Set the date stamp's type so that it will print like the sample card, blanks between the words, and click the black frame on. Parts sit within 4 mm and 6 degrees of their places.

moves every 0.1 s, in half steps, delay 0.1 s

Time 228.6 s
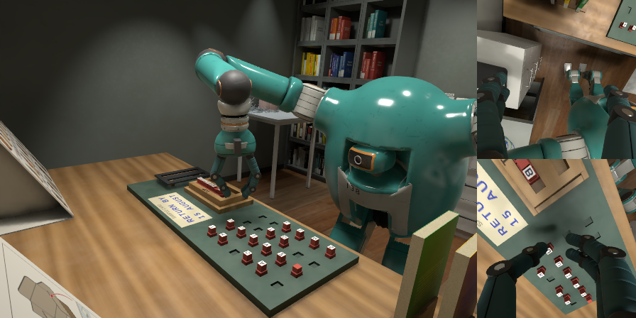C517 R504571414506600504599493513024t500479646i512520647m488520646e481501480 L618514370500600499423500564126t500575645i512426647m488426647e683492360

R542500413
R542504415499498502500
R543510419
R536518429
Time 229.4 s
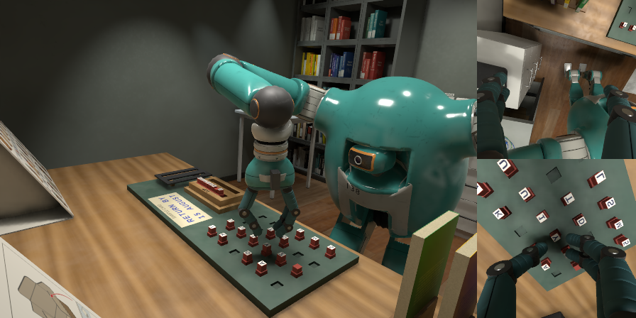C517 R518577385505600504599494514024t500479646i512520647m488520646e492507452 L618514370500600499423500564126t500575645i512426647m488426647e683492360

R500510500
hold
hold
hold
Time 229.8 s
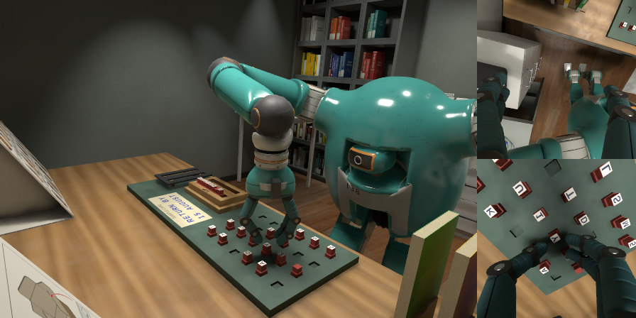C517 R518579385505600504599494514024t500479646i512520647m488520646e492508452 L618514370500600499423500564126t500575645i512426647m488426647e683492360

R498516501t500506500i500494500m500495500
R496530501
R498526501t500506500i500494500
R500514500t500506500i500494500m500495500
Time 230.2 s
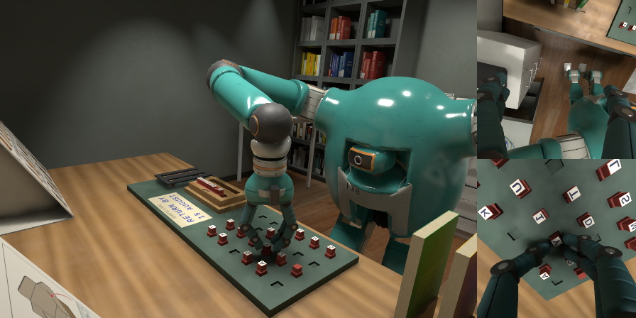C517 R517584385505600504599494514014t500485646i512515647m488516647e492510452 L618514370500600499423500564126t500575645i512426647m488426647e683492360

R500506500i500494500m500495500
Rm500495500
Rt500502499i500497499m500499500
Rt500506497i500495497m500498498
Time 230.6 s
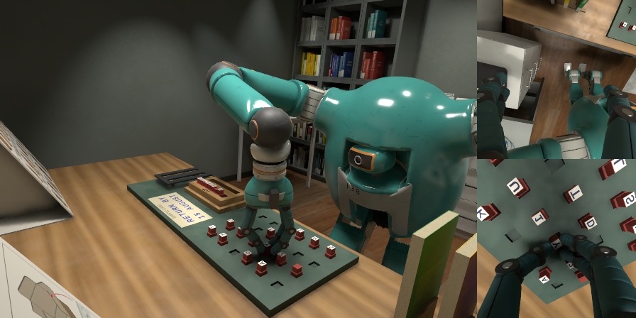C517 R517584385505600504599494514007t500488646i512512648m488511647e491510452 L618514370500600499423500564126t500575645i512426647m488426647e683492360

R500492500t500507497i500494497m500498498
R499480502
R496462509t500506498i500493498m500498500
R491452519500498500500i500492497
